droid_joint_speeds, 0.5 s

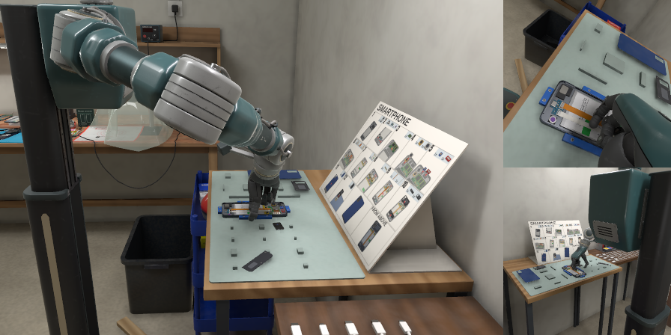R joints 76 50 -108 109 94 -43 -31, 392 -84 864, -15 -13 -98, 10 98 -15, 35, tips 15 10 114, 16 78 111, 6 43 74, -10 40 66, -21 39 59. Torso joints 766. Base. Camera 308 -979 1306, 9 94 -33, 100 -8 2

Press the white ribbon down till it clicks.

[0.11, 0.10, 0.01, 0.10, 0.11, -0.07, -0.12, 0.80, 0.002, 0.023, -0.014, 0.006, -0.026, -0.017, 0.000, 0.000, 0.000, 0.000, 0.000, 0.000, 0.000, 0.000, 0.000, 0.002, 0.000, 0.000, 0.000]
